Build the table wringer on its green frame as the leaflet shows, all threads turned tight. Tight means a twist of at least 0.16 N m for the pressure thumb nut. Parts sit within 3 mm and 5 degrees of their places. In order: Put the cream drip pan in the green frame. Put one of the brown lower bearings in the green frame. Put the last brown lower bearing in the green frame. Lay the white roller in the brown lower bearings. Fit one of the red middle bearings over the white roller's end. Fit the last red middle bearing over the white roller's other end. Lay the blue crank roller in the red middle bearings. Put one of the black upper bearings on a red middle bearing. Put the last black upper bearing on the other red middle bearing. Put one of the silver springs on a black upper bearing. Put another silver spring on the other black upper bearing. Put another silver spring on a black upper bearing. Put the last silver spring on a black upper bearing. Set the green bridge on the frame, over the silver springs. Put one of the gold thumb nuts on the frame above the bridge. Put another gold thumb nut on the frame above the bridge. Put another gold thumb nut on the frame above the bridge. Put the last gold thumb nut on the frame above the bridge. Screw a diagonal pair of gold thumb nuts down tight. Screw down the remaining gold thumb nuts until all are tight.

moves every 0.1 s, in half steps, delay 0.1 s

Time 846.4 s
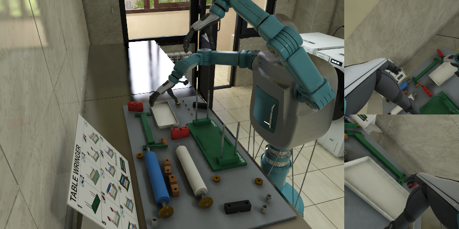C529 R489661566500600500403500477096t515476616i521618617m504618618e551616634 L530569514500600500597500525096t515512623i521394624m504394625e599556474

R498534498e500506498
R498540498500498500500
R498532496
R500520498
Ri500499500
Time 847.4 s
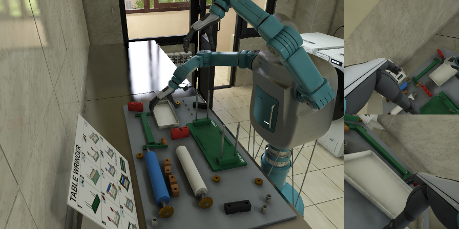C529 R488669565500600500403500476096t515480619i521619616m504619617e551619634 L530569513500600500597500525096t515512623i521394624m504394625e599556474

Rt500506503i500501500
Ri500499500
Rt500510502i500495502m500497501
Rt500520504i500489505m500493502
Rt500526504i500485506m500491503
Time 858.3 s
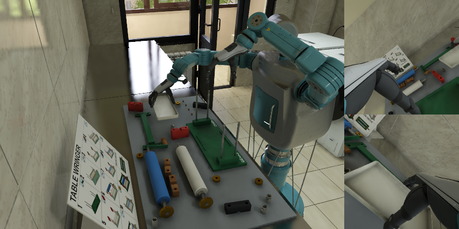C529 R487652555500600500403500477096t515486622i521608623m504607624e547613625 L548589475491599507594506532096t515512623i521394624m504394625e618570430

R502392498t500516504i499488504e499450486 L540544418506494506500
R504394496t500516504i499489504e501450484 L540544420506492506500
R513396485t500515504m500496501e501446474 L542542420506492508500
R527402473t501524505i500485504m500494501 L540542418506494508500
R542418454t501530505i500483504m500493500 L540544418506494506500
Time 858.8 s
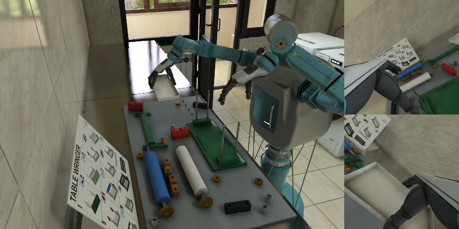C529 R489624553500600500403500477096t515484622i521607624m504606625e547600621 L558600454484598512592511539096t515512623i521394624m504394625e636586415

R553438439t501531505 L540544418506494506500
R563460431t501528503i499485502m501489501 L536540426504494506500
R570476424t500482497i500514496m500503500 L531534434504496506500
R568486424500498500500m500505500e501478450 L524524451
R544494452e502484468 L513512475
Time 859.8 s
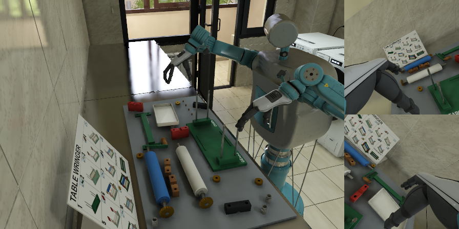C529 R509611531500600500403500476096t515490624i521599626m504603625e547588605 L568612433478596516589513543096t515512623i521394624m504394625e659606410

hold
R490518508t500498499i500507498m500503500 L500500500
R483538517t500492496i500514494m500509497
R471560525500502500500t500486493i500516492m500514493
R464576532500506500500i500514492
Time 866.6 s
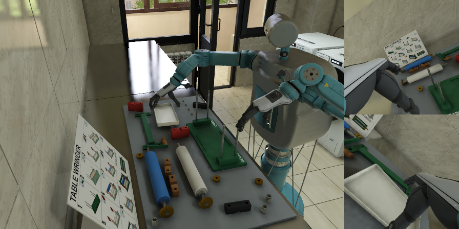C529 R490657547500600499401500485096t516476616i521617619m504618618e545614619 L568612432478596516589513544096t515512623i521394624m504394625e659606410

R498538502486500499500i500504497
R500526502490500501500i500504497
Ri500504497
hold
Rt500501500i501500499m500499500
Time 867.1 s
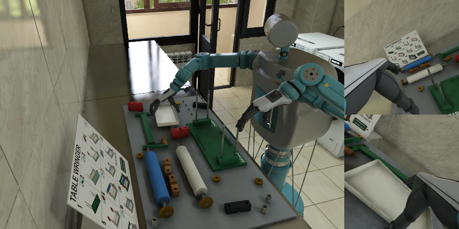C529 R490665548501599489401499485096t516476616i521617619m504618618e547619623 L568612433478596516589513544096t515512623i521394624m504394625e659606410

Rt500507504i500486506m500494504
Rt500512507m500489507
Ri500494503m500489506
Rt500503501i500498501m500501499
Rt500507501i500491503m500502498
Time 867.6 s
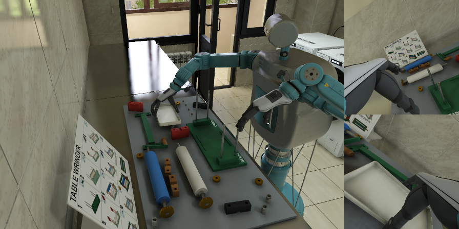C529 R490665548501599489401499485096t515480620i521607624m504608624e547619623 L568612433478596516589513544096t515512623i521394624m504394625e659606410

Rt500516503i500483505m500498499
Rt500522504i500481504m500494500
Rt500520504i500480504
Rt500522504i499476505m500494502
hold
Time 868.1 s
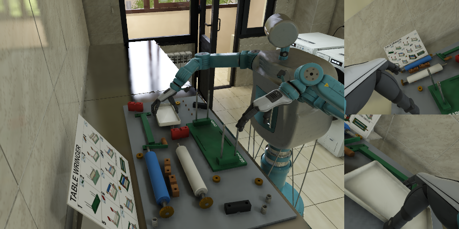C529 R490665548501599489401499485096t516485621i521606624m504607622e547619623 L568612433478596516589513544096t515512623i521394624m504394625e659606410

hold
hold
R500488498504500500500
R500472498508500500500e495476490
R500460496510500501500e493468484
R500458498510500501500
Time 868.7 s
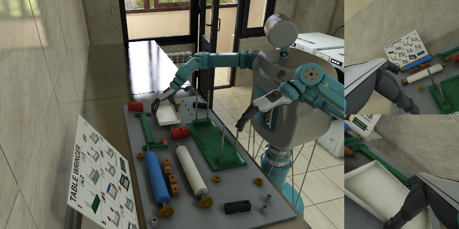C529 R490663548501600492401500485096t515485621i521606624m504606624e546617622 L568612433478596516589513544096t515512623i521394624m504394625e659606410

R500462498510500501500
R500468498508500502500
R500480498506500502500
hold
hold
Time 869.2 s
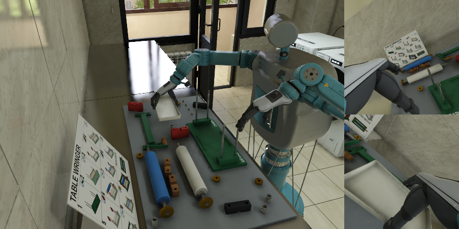C529 R490654547500600500401500485096t515485621i521606624m504606624e545612619 L568612433478596516589513544096t515512623i521394624m504394625e659606410

hold
hold
R502478496t500520504i499475505
R501456490
R504438468
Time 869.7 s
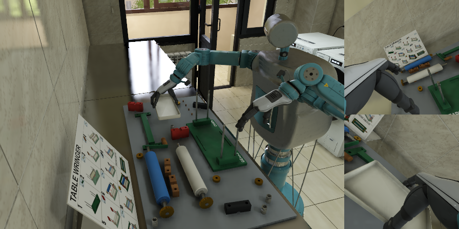C529 R490651547500600500401500485096t515484621i521606624m504605624e545611618 L568612433478596516589513544096t515512623i521394624m504394625e659606410

R507432444500498500500
R508434423
R510440411500496500500e500460418
R517444407e506458414
R526448411500498500500
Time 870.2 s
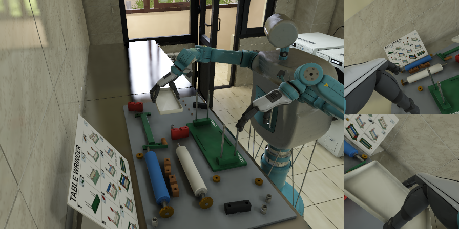C529 R492635529500600500401500483096t515484621i521605624m504605624e544602603 L568612433478596516589513544096t515512623i521394624m504394625e659606410

R540450416500498500500
R552452421
R564454429500498500500
R575456436498496500500
R581460444
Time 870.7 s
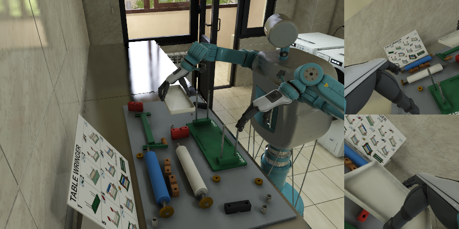C529 R505622508500600500402500482096t515484621i521605624m504605624e548594583 L568612433478596516589513544096t515512623i521394624m504394625e659606410

R586462450500498500500e524464463
R592464453500496500500e530448466
R594466457e537438472
R594478459500498500500e543436474
R592496459500498500500e543448470
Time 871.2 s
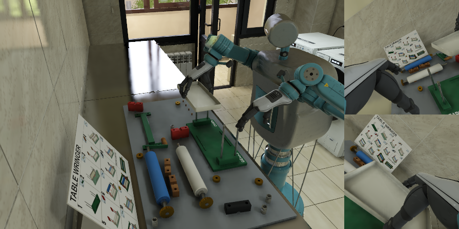C529 R529613495500600499402500479096t515484621i521605624m504605624e555582573 L568612433478596516589513544096t515512623i521394624m504394625e659606410

R580526464e527480471
R563556471500498498500t501520504i499475505e507512476
R537582482500496498500e491530484
R518598491e484538493
R508606498500498500500e478552493
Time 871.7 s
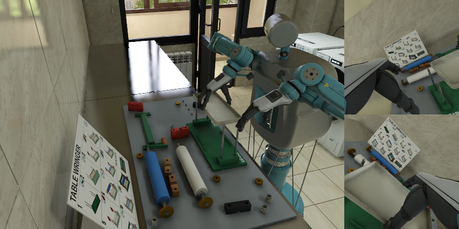C529 R546626488500600500403500477096t516483621i521605624m504605624e560579567 L568612433478596516589513544096t515512623i521394624m504394625e659606410

R502606500500498500500e472570495 Le498498500
R500600500500496498500e472582497
R500590500e478580497
R500568500e486566499
R500546500e492552498
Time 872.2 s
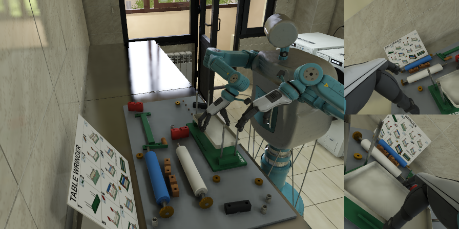C529 R546652487500600500403500475096t516483621i521605624m504604624e554597566 L568612433478596516589513544096t515512623i521394624m504394625e659606410

R500520500e496528500
R500506500
hold
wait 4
R500502502
R498506502500502502500
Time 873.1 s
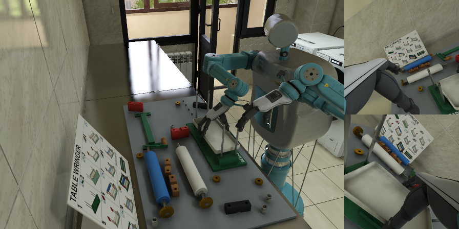C529 R546656487500600500403500475096t516483621i521605624m504604624e553604565 L568612433478596516589513544096t515512623i521394624m504394625e659606410

R498510502500504504500
R498510500500504504500
R498510500500504502500
R498510500
R500512500t499520503m501497500
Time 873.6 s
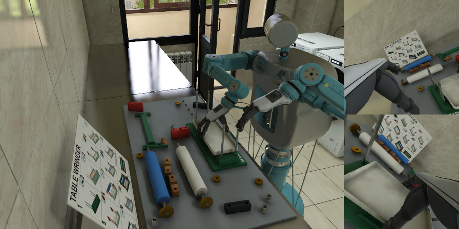C529 R545659488498600500403498478096t516483621i521605624m504604624e553605565 L568612433478596516589513544096t515512623i521394624m504394625e659606410

R500512500e498518502
R500510500e498520502
R500510502e498516502
R500512500e498514502
R500510500e498514502
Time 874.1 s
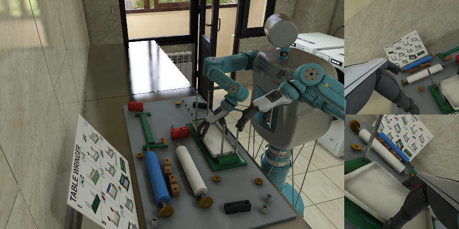C529 R545662488498600500402498478096t516484621i521605624m505605624e552609565 L568612433478596516589513544096t515512623i521394624m504394625e659606410

R500510500
R500510500
R500512500
R500510500
R500506500
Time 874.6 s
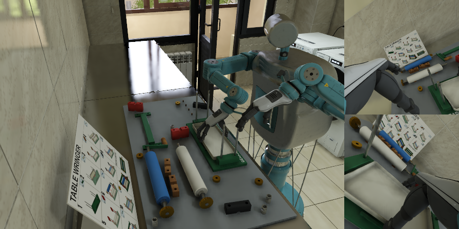C529 R545665488498600500402498478096t516484620i521605624m505605624e552612565 L568612433478596516589513544096t515512623i521394624m504394625e659606410

hold
hold
R500500500500500500500t500519504i498474505
hold
hold
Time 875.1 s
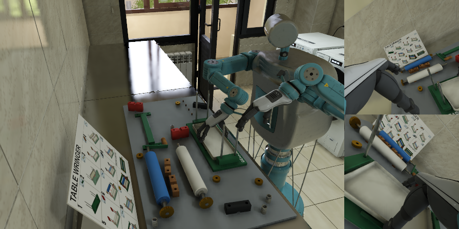C529 R545665488497600499402497478096t515483620i521604625m505604624e552612565 L568612433478596516589513544096t515512623i521394624m504394625e659606410

R500500500
R500500500500500500500
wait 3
Rt501515503i499481504m500498500
Rt500505501i500494502m500499500
Rt500499500i500501500m500501500
Rt499498499m500501500
Rt500498498i500501499m500502500
Rt500498498i500502499m500503500
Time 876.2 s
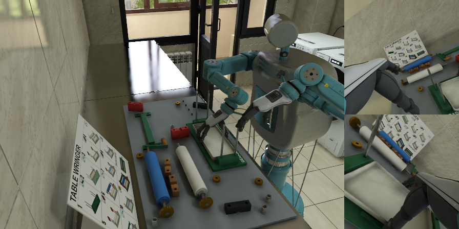C529 R545665488497600499402497478096t516480620i521606624m505605624e552612565 L568612433478596516589513544096t515512623i521394624m504394625e659606410

Rt500496497i500511494m500507498
Rt500494496i500510494m500510495
Rt499496497i500511493m500507496
Rt500501500i500503497m500503498
Rt502503502
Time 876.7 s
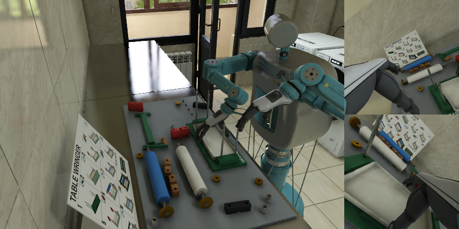C529 R545665488497600499402497478096t515474615i521614620m505615620e552612565 L568612433478596516589513544096t515512623i521394624m504394625e659606410

Rt500505503i500499501
Rt498503502
Rt500502502
Rt501501501
R500496500t500501500
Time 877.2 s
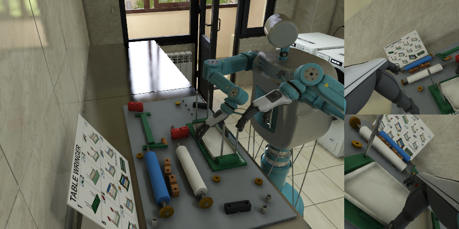C529 R545665488497600499402497478096t515478618i521615619m505615620e552612565 L568612433478596516589513544096t515512623i521394624m504394625e659606410

R500480500500500498500t501501500
R502460500t499500500
R502432500
R502410502e504446500
R500398502498502500500e508422504
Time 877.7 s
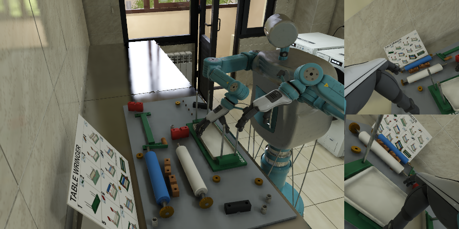C529 R546657488498600499402498478096t515479618i521615619m505615620e552608565 L568612433478596516589513544096t515512623i521394624m504394625e659606410

R498396506496504500500e511410513
R495408528494504500500e504416534
R489426555494504502500e497422562
R484452581494502502500e484446585
R483472597496504500500e475478597
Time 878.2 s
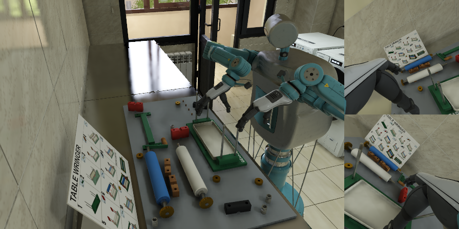C529 R545632493497600495402496481096t515479618i521615619m505615620e553587572 L568612432478596516589513544096t515512623i521394624m504394625e659606410

R481490607496504500500e475494605
R479498607494504500500
R479502607494504500500
R481504607496504500500
R481504607496504500500
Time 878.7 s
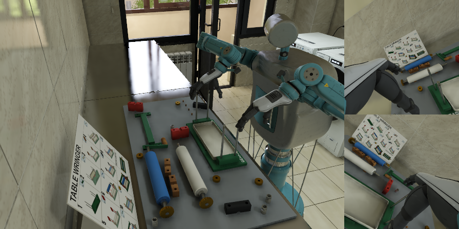C529 R540629521495599489401494484096t515479618i521615619m505615620e548585601 L568612433478596516589513544096t515512623i521394624m504394625e659606410

R479502607496504502500e516514619
R479502607496504502500
R481502607496504500500
R481502607496504500500
R479502607494504500500
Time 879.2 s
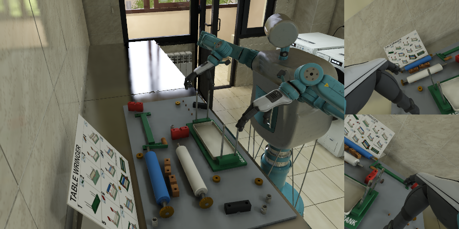C529 R535629549493599485401492488096t515479618i521615619m505615620e553591632 L568612433478596516589513544096t515512623i521394624m504394625e659606410

R479502607494504502500
R481502607496504502500
R481502607496504502500
R479502607494504500500
R479502609494504502500
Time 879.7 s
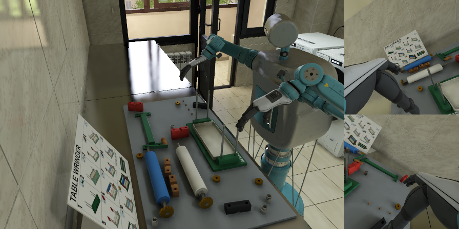C529 R530630578491598480401489491096t515479618i521615619m505615620e572602660 L568612433478596516589513544096t515512623i521394624m504394625e659606410

R479502607494504502500
R481502599496504502500
R484502589496504500500
R487502569
R490502549
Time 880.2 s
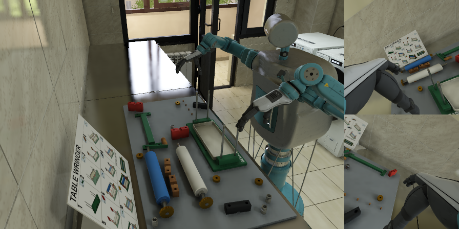C529 R525630604489596475401488495096t515479618i521615619m505615620e596610674 L568612433478596516589513544096t515512623i521394624m504394625e659606410

R495500524
hold
R500500500
hold
B500501500
B500507500
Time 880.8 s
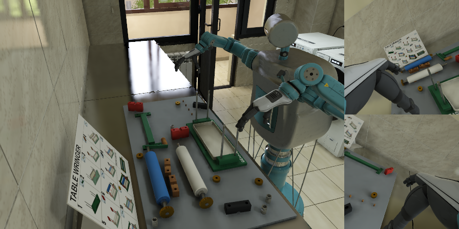C529 R524630611489596475401488496096t515479618i521615619m505615620e601611675 L568612433478596516589513544096t515512623i521394624m504394625e659606410

B500519500
Rt501500500 B500532500
B500544500
B500553500
B500559500
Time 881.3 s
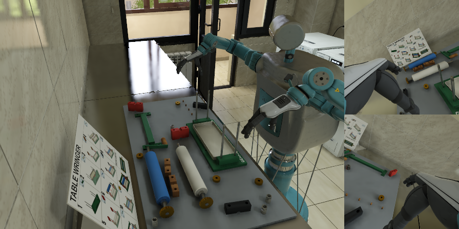C529 R527631599489596475401488496096t515479618i521615619m505615620e604611662 L571611420478596516589513544096t515512623i521394624m504394625e662606398

B500562500
B500561501
B500556501
B500549500
B500539500
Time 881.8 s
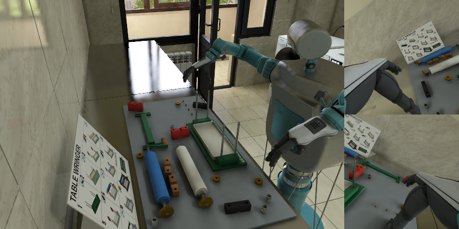C529 R535630566489596475401488495096t515479618i521615619m505615620e612611630 L580612388478596516589513544096t515512623i521394624m504394625e671606366

B500528500
B500514500
hold
hold
hold
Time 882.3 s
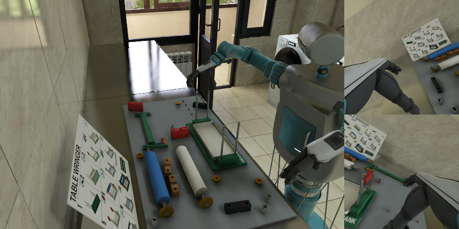C529 R538630553489596475401488496096t515479618i521615619m505615620e615611618 L583612375478596516589513544096t515512623i521394624m504394625e674606353

hold
hold
hold
hold
hold
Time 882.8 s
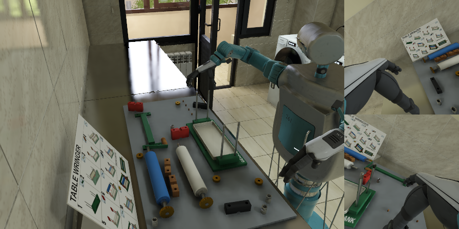C529 R538631554489596475401488496096t515479618i521615619m505615620e615611618 L583612376478596516589513544096t515512623i521394624m504394625e674606353

hold
hold
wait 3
L482508509t500499500i500501500m500501500
L465518520498504498500t500496501i500503501
L453522526494516496500t500499500i500501500
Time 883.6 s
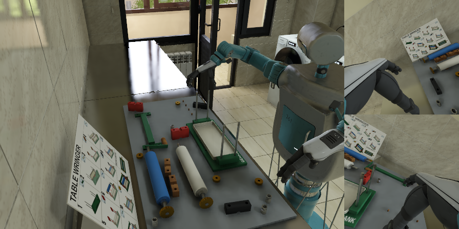C529 R538630554489596475401488496096t515479618i521615619m505615620e615611618 L581613377478596516589513544096t515511623i521395625m504394625e673605353

L449524527492526494500
L449524529488532495500
L447526529486534495500i500499500
L445526531486536495500
L445526531486536495500
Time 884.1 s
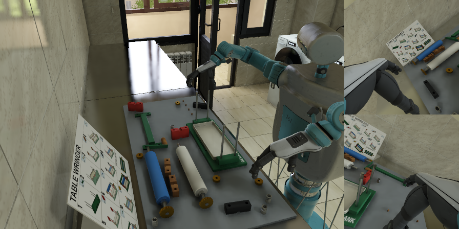C529 R538631554489596475401488496096t515479618i521615619m505615620e615611618 L567619384487599511598511518096t515511623i521395624m504395625e661601353

L445526531486534497500
L445526531486534499500
L447524531486534501500e447484515
L447524531486534501500e449488515
L447524531484536501500
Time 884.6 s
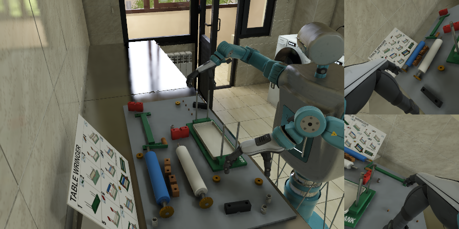C529 R538631554489596475401488496096t515479618i521615619m505615620e615611618 L553626392491600501598509485096t515511623i521395625m504395625e646597356

L447528531484536501500
L447526531486534503500
L449526531486534505500
L449526531486534507500
L447526531486536507500
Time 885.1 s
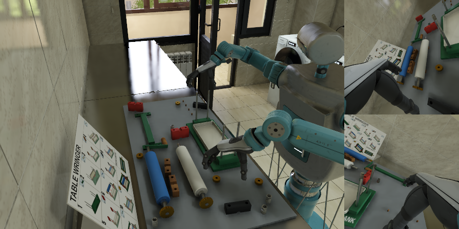C529 R538631554489596475401488496096t515479618i521615619m505615620e615611618 L539633400488599490588506453096t515511623i521395625m504395625e631597361

L447526531486536507500
L449526531486534509500
L449526531486534509500
L449526529486534509500e454510534
L449528529489536511500
